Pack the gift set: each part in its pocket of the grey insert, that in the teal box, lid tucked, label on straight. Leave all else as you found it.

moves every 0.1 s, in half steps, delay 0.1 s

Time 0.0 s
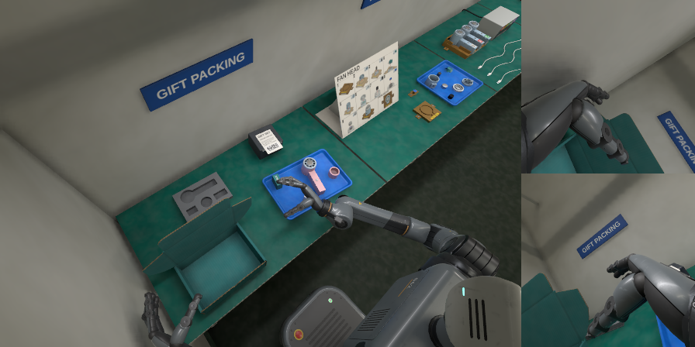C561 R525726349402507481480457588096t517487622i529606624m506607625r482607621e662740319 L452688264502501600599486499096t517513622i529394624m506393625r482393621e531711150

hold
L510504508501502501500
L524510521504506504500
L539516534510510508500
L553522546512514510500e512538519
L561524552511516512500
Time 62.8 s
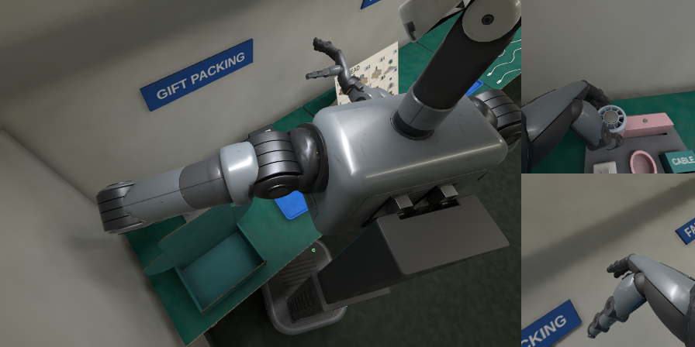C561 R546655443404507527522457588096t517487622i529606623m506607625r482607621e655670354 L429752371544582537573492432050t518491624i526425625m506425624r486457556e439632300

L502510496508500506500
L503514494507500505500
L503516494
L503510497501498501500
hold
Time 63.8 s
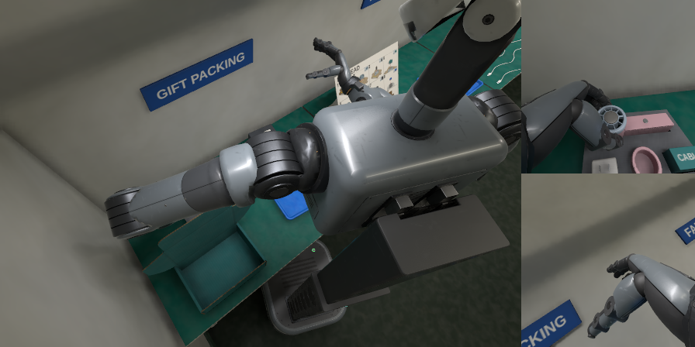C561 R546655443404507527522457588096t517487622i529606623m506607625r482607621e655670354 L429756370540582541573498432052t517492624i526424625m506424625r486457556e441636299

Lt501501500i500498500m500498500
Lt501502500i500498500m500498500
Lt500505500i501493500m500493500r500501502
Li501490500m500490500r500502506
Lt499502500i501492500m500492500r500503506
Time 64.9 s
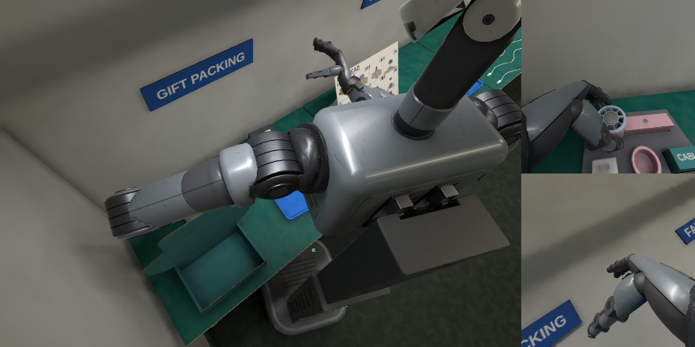C561 R546655443404507527522457588096t517487622i529606623m506607625r482607621e655670354 L430756370540582541573498432065t517494624i527412625m506412625r487460566e441636299

hold
hold
L499500501
hold
L499500501
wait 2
L500474500
L501446501
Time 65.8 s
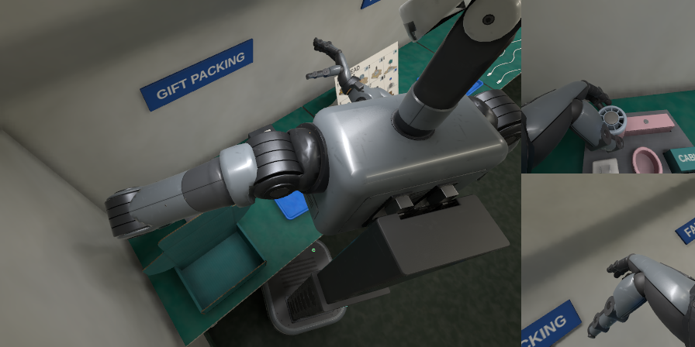C561 R546655443404507527522457588096t517487622i529606623m506607625r482607621e655670354 L429755370540582541573498432066t517494624i527412625m506412625r487460566e441637299

L508424509503500497500
L522412521505500493500
L538416541508500490500
L551428556512500486500
L558436564512500484500
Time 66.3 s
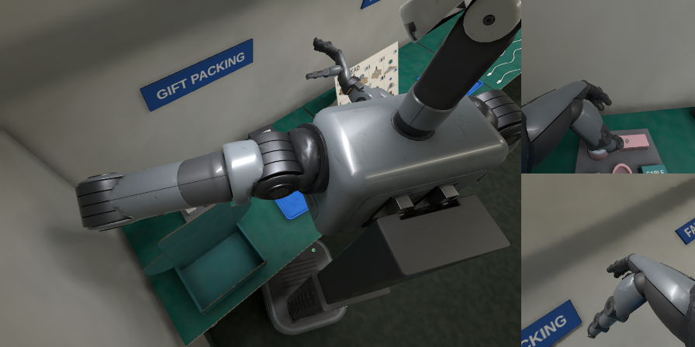C561 R546655443404507527522457588096t517487622i529606623m506607625r482607621e655670354 L434736375543579544574498432065t517494624i527412625m506412625r487460566e437620297

L559438568512500484500
L560440569514500482500
L562442568514500482500
L564442564514500482500
L564440564514502482500
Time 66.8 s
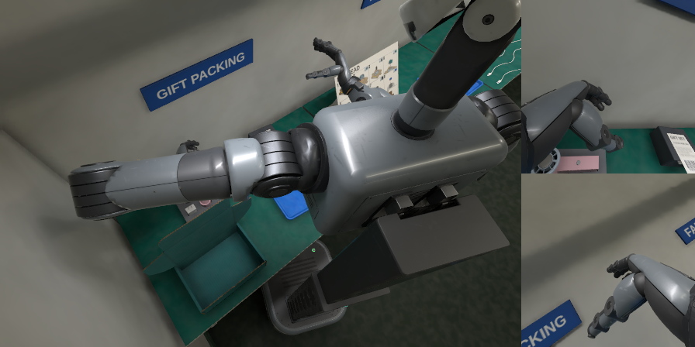C561 R546655443404507527522457588096t517487622i529606623m506607625r482607621e655670354 L452717395555564554573494432065t517494624i527412625m506412625r487460566e435615300

L565440563512502481500
L565438560511504479500
L567436556510506478500
L567434553510506478500
L567432550510508475500
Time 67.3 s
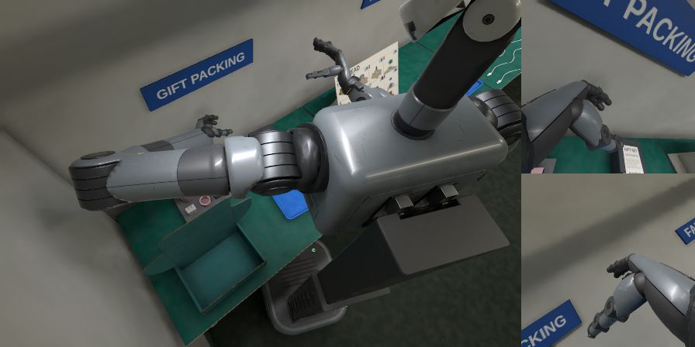C561 R546655443404507527522457588096t517487622i529606623m506607625r482607621e655670354 L471699411568546558569488429065t517494624i527412625m506412625r487460566e435614305

L569430546510510475500
L569430543507510475500
L569428540507510475500
L569428537506512473500
L571428533506514473500
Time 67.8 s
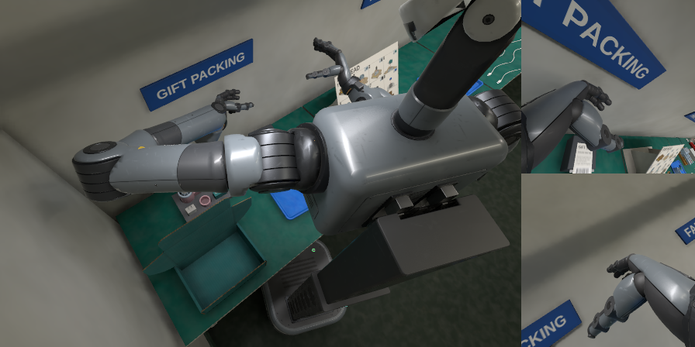C561 R546655443404507527522457588096t517487622i529606623m506607625r482607621e655670354 L490679423581524553558478422065t517494624i527412625m506412625r487460566e434615310

L572424529506518473500
L573424523507520475500e500512521
L573424515507520475500e501514518
L576426506507524478500e503520519
L577426498507526480500
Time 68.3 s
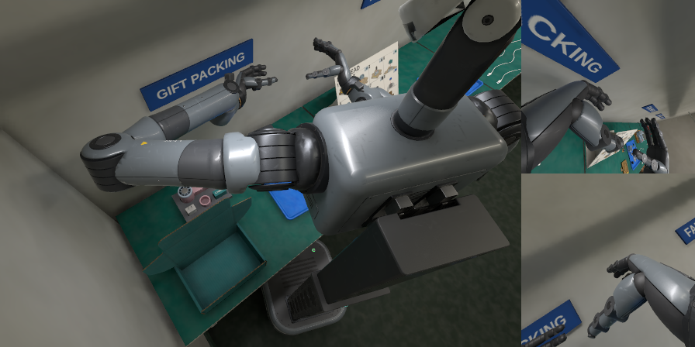C561 R546655443404507527522457588096t517487622i529606623m506607625r482607621e654670354 L509659428592502540539471413065t517494624i527412625m506412625r487460566e435618316

L577426489507528480500
L577428481506530483500
L575430475508532485500
L575430470509534486500
L575432464509534489500
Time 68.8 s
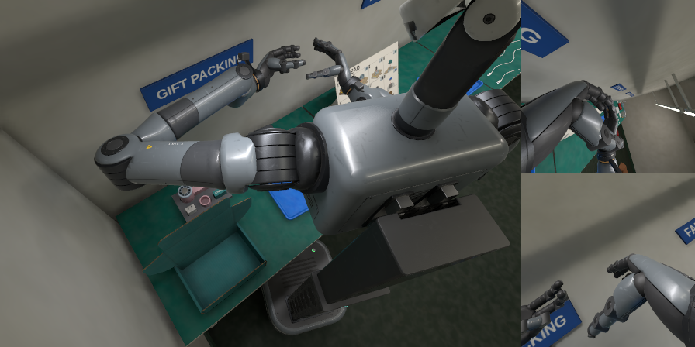C561 R546655443404507527522457588096t517487622i529606623m506607625r482607621e655669354 L532637423598483510505473404065t517494624i527412625m506412625r487460566e436625321

L573434461508534490500
L567442461507532493500
L554454464506528495500
L537466472504520496500
L518482487504510499500
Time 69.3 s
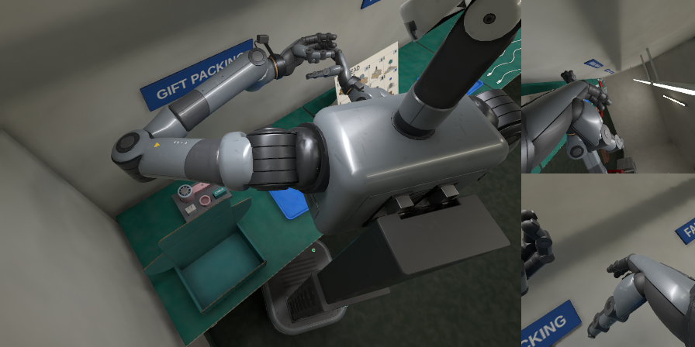C561 R547655443404507527522457588096t517487622i529606623m506607625r482607621e655669354 L549621411595477480475480405065t517494624i527412625m506412625r487460566e439631329

L504496496
hold
hold
L500500500
Le504516496
Le512536492
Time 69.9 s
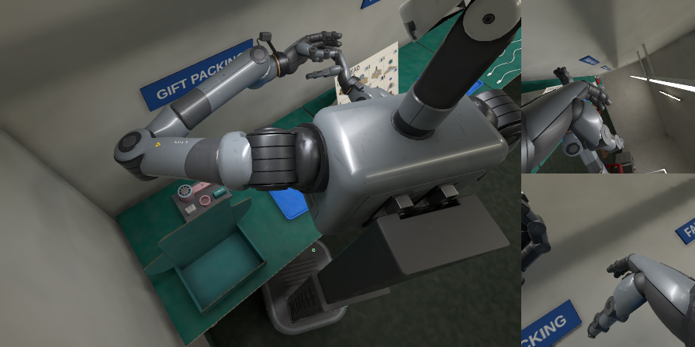C561 R546655443404507527522457588096t517487622i529606623m506607625r482607621e655669354 L551620410595477477473482405065t517494624i527412625m506412625r487460566e440632330

L501500499e516544491
L501500499e520550490
Le526558487
Le533564486
Le542568486
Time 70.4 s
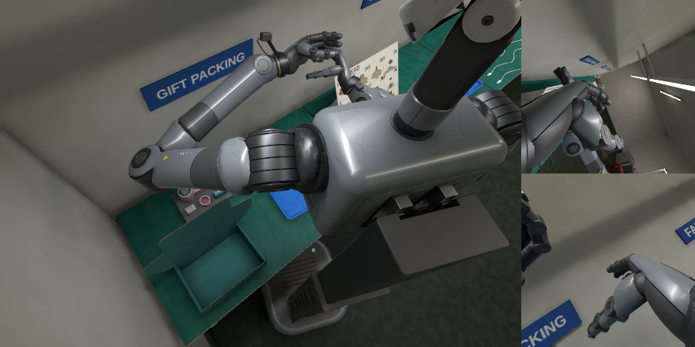C561 R546655443404507527522457588096t517487622i529606623m506607625r482607621e654670354 L551620410595477477473482405065t517494624i527412625m506412625r487460566e445644327

Le547566487
hold
hold
hold
hold
B499500505
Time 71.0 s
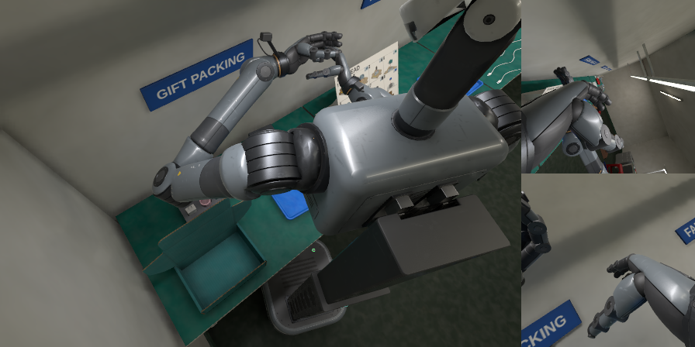C561 R547655443404507527522457588096t517487622i529606623m506607625r482607621e655670354 L551620410595477478473482405065t517494624i527412625m506412625r487460566e452656325

B496500514
B492500528
B489500540
R496498493 B487499551
R495498494 L497498494 B484499559
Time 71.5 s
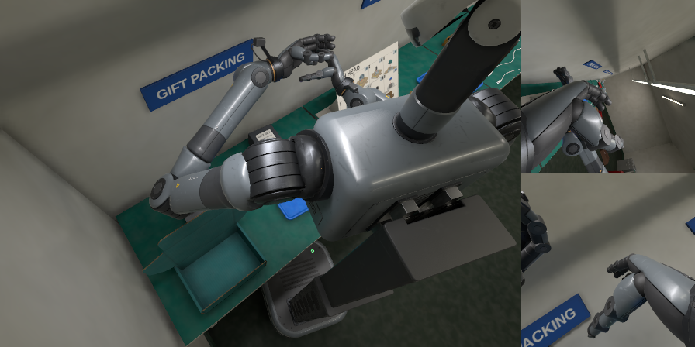C561 R538656439402507520515458589096t517487622i529606623m506607625r482607621e652669357 L544620407596477484480481404065t517494624i527412625m506412625r487460566e452656314

B482499566
L499500499 B480499570
B479498575
B479498578
B479498577
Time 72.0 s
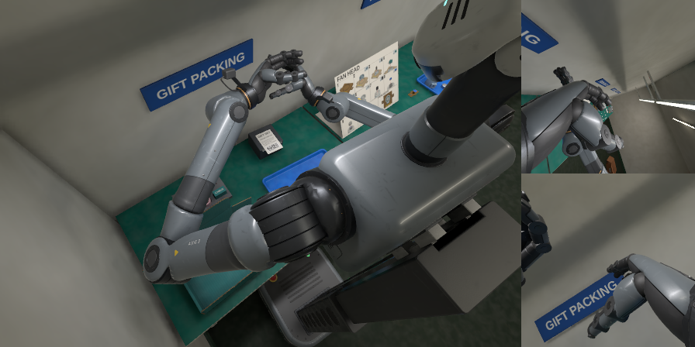C561 R509656418400507495493458590096t517487622i529606623m506607625r482607621e640670368 L524620388597477509505482402065t517494624i527412625m506412625r487460566e458656276

B479498573
B480499569
R501500501 B482499564
B484499557
B487499549
